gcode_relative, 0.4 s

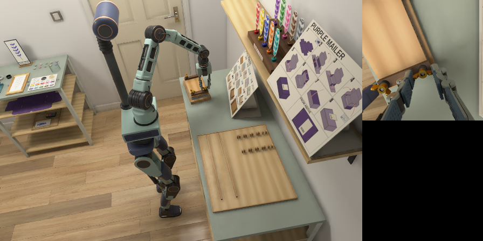R 443 283 114, 0 0 -100, 100 -5 0, 36. Base. Camera 211 -1180 1399, 1 68 -73, 98 -15 -12

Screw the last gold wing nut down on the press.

G91 G1 X-0.8 Y-0.2 Z-1.2 A0.2 B0.4 C-48.1 S26.6
